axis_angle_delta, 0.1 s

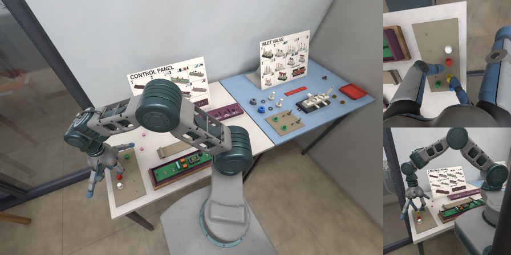R 406 323 90, -1 -1 -100, 76 65 -1, 26, tips 0 -22 157, 124 0 138, 0 22 157, -124 0 139. Base. Head -23 52. Camera 9 135 759, 56 -24 -79, -39 -92 0

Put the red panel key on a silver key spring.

position: 0.0 -0.1 -1.1; rotation: 0.85 -0.52 0.10 0.4; thumb: 0.0 0.0 0.0; index: 0.0 0.0 0.0; middle: 0.0 0.0 0.0; ring: 0.0 0.0 0.0
base: 0.0 0.0 0.0
head: 0.1 0.0
